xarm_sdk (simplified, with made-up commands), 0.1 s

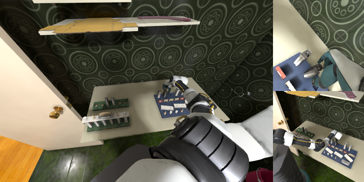R 381 -690 99, 1 0 -100, 99 -17 1, 31, tips 15 15 124, 15 79 125, 6 44 74, -10 41 66, -21 39 60. Base. Head -38 46. Camera 54 -57 764, 55 -43 -72, -62 -79 0
arm.set_servo_cartesian([381.0, -689.5, 99.5, 179.7, -0.1, 80.1])
arm.set_gripper_position(277)
arm.move_thumb(15.5, 15.0, 123.9)
arm.move_index(15.4, 78.9, 125.1)
arm.move_middle(6.4, 43.8, 74.1)
arm.move_ring(-9.6, 40.6, 65.8)
arm.move_little(-21.0, 38.8, 59.7)
base.move(0.0, 0.0, 0.0)
head.move(-38.1, 45.9)

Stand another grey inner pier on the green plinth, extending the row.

arm.set_servo_cartesian([381.2, -689.1, 99.4, 179.7, -0.1, 79.8])
arm.set_gripper_position(262)
arm.move_thumb(15.5, 17.5, 123.9)
arm.move_index(15.4, 76.5, 125.1)
arm.move_middle(6.4, 43.0, 74.1)
arm.move_little(-20.5, 38.8, 59.3)
